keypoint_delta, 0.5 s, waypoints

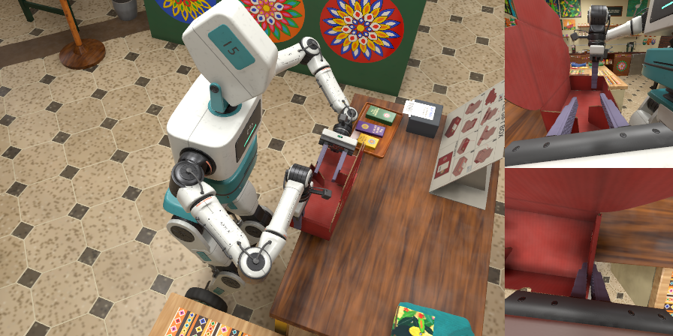R 128 1362 840, 4 100 -2, -42 0 -91, 9. L 229 1319 1012, -39 20 -90, -92 -12 37, 55. Base. Camera 2233, -2 78 62, 100 2 0

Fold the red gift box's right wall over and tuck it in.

R502517500495501497499501506 L502506502495500502502502498 B500500500
